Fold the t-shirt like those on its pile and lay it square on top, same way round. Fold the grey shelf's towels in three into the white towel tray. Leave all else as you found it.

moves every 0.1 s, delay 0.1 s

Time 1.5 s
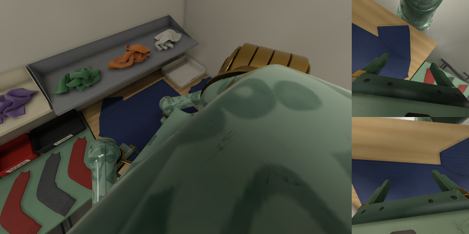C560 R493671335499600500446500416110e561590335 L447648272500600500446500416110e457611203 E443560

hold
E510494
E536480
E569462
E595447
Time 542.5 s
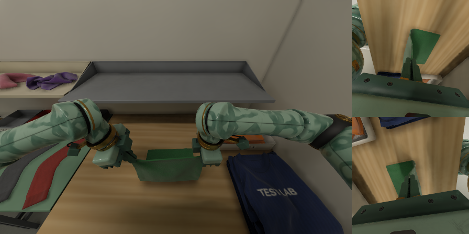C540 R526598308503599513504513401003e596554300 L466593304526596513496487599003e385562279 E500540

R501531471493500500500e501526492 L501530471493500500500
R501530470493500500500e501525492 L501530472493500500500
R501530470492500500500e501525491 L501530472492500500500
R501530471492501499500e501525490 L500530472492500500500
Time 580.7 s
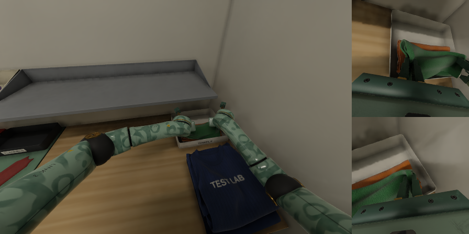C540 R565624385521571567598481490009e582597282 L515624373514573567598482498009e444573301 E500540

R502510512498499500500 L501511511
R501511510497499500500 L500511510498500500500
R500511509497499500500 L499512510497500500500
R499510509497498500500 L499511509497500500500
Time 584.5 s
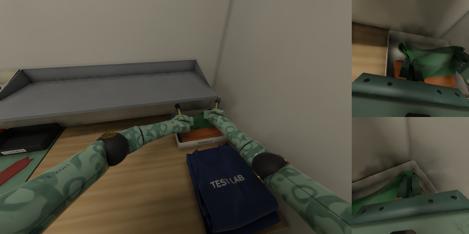C540 R561622410516550585599488489009e573586294 L514625390511560579599486496009e456572300 E500540

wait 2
R501499497499500500500 L500500498499500500500
R502500493497500500500 L500500495498500500500
R503502489496500499500 L501501493497500500500
R504503486495501499500 L501502492495500500500
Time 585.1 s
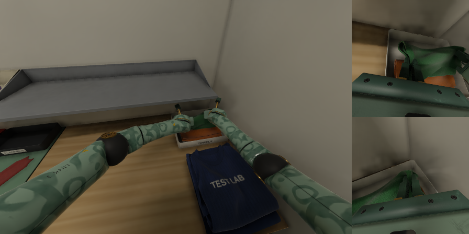C540 R561621408516552584599488489009e574587293 L514625390511561578599486497009e456572300 E500540

R504504486494501499500 L501503491494500499500
R503505486493500500500 L501503492494501499500
R503506487493500500500 L501505492495501499500
R503506487492500499500 L500505493495500500500
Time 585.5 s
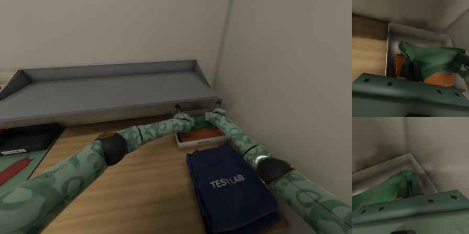C540 R563624403517559579598485490009e577590290 L515626386513567573599484498009e455572301 E500540

R503508488491500499500 L500506493494500500500
R503510489492500499500 L501507493494500499500
R503509491493500499500 L501508495495500499500
R502507493495500500500 L500506496497500500500
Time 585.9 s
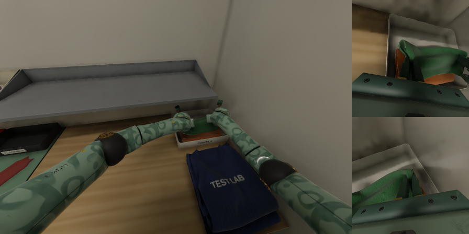C540 R564627398517568572598483492009e578590290 L515629384513573568599483499009e455572300 E500540

R501503496497500500500
L500500499
hold
R500500500
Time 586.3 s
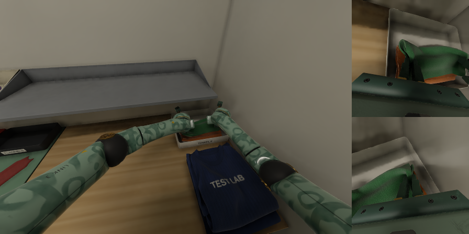C540 R565629396518571568598482493009e578590290 L515631383513574566599483499009e455573300 E500540

hold
hold
hold
hold
R500502498498500500500 L499503498498500500500
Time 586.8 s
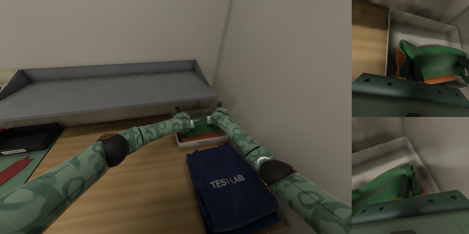C540 R565629396518571568598482493009e578590290 L515631383513574566599483499009e456573300 E500540

R501506496496500500500 L499506498496500499500
R502510495493501499500 L500509497495500499500
R502513495492501499500 L500510497495500499500
R501513497492500499500 L499512499494500500500
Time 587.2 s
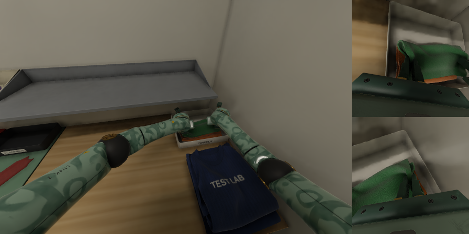C540 R565632395518575564598482493009e577590291 L515633382514577562598482500009e457573300 E500540

R502512498492500499500 L499512499494500501500
R502510498493500499500 L500510499495499501500
R501507498496500499500 L499507499497499500500
R500504498498500500500 L499503499498500500500
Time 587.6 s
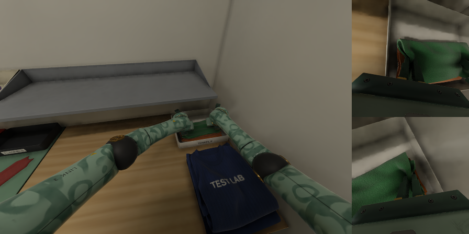C540 R566638394519582554598480496009e573586294 L515639382513582555598482503009e463573298 E500540

hold
hold
hold
hold
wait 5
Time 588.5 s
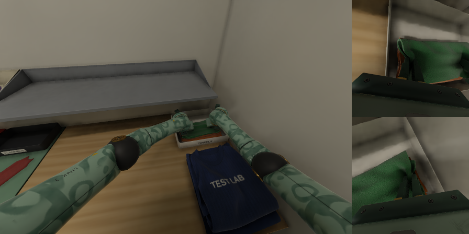C540 R566639394519582553598480496009e573586294 L515639382514583554598482503009e465573298 E500540

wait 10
R501499500500500499531 L500500499500500500531
hold
R500500499500500500500
hold
hold
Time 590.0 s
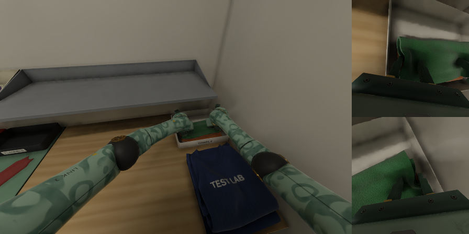C540 R566639394519582553598479496040e573586294 L515640382514583554598482503040e464573298 E500540

R499499500
hold
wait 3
R501496500 L499495499501500500500
R503491500501500500500 L498490499
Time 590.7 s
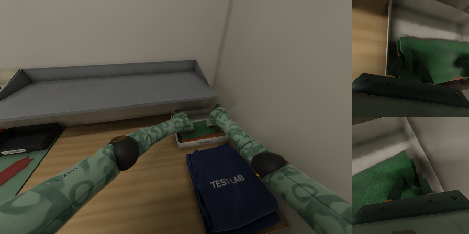C540 R566638394519582553598480496040e573586294 L515639382514583554598482503040e464573298 E500540

R504487499502500500500 L497487497502500501500
R504486498503500500500 L498486496503500501500
R503487496504500500500 L498486494503500500500e482496507
R501488494504500501500 L497487494503500500500
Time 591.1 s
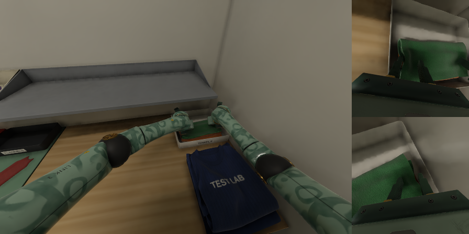C540 R567634393519581556598480496040e576587293 L514635381513581557599483502040e458573300 E500540

R501488492505500501500e508513489 L497488492503500501500
R500489490505500500500 L497489490503500501500
R499490487505500500500 L497490488504500500500
R498491486505500500500 L497491488504500500500
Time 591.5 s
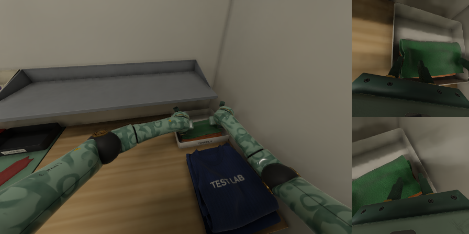C540 R567629390519576562598481494040e580592288 L513629377512578561599484501040e450571301 E500540

R498493488504500500500 L498493490
R499496491503500500500 L499495492501500500500
L500498496501500500500
R499499498
